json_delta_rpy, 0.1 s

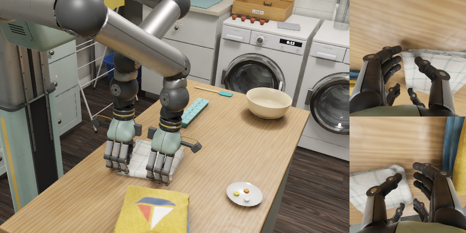R 547 -152 33, -3 -15 -99, 10 -98 15, 24, tips 0 -21 145, 23 19 146, 0 20 147, -23 19 147. L 422 -161 30, 6 -13 -99, -10 99 -13, 28, tips 0 24 145, 23 -21 146, 0 -21 146, -23 -21 147. Base. Camera 915 -909 708, -36 79 -50, 89 44 6

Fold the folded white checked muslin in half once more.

{"right": {"position": {"x": 0.0, "y": -0.3, "z": 2.5}, "rotation": {"roll": 1.1, "pitch": 0.1, "yaw": 0.0}}, "left": {"position": {"x": -0.4, "y": 0.5, "z": 1.6}, "rotation": {"roll": 1.6, "pitch": 0.3, "yaw": 0.0}, "grip": 0.24, "index": {"index_x": 0.0, "index_y": -1.6, "index_z": 0.0}, "middle": {"middle_x": 0.0, "middle_y": -1.4, "middle_z": 0.0}, "ring": {"ring_x": 0.0, "ring_y": -1.6, "ring_z": 0.0}}}
